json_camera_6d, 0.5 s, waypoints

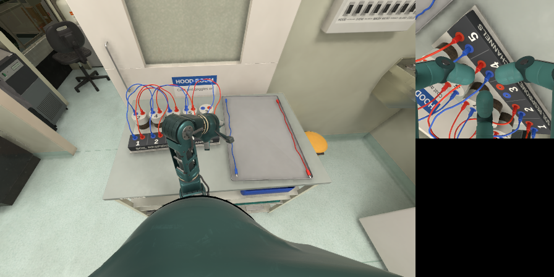R 0 -17 626, 6 19 98, -87 50 -4, 24, tips 0 -20 136, 18 10 137, -18 10 136. Base. Head -8 54. Camera 1570, 0 -58 -81
{"arm": {"position": [0.000, -0.017, 0.626], "rotation": [0.497, 0.846, -0.195, -0.866, 0.499, -0.041], "gripper": 0.024, "thumb": [0.000, -0.020, 0.136], "index": [0.018, 0.010, 0.137], "middle": [-0.018, 0.010, 0.136]}, "base": [0.000, 0.000, 0.000], "head": [-0.144, 0.950]}

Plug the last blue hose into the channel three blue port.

{"arm": {"position": [0.130, 0.086, 0.705], "rotation": [0.478, 0.769, -0.425, -0.878, 0.421, -0.226], "gripper": 0.025, "thumb": [0.000, -0.020, 0.136], "index": [0.018, 0.011, 0.137], "middle": [-0.018, 0.010, 0.136]}, "base": [0.000, 0.000, 0.000], "head": [-0.144, 0.950]}
